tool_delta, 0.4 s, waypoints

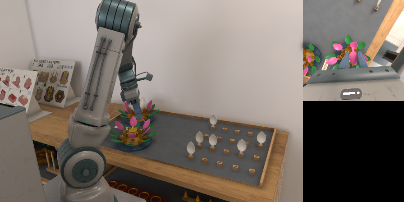R -73 416 1013, 23 97 0, 1 0 -100, 26. Base. Camera 568, -2 33 94, 100 5 0

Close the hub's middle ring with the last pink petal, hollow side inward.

R396512512515512447497 B499500500
